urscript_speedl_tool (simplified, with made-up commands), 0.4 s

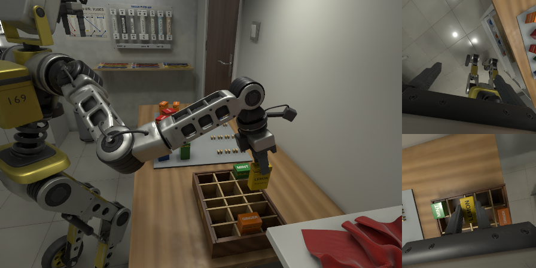R 171 340 475, 33 94 7, 21 0 -98, 25. L -569 96 1117, 0 100 0, 84 0 -55, 110. Base. Camera 507, 2 47 88, 100 -4 0

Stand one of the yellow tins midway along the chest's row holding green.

right: speedl(in_tool([-0.019, -0.001, 0.054, 0.00, 0.00, 0.00]), a=5)
right: rq_move(255)
left: speedl(in_tool([0.000, 0.000, 0.000, 0.00, 0.00, 0.00]), a=5)
left: rq_move(0)
set_base([0.000, 0.000, 0.000])
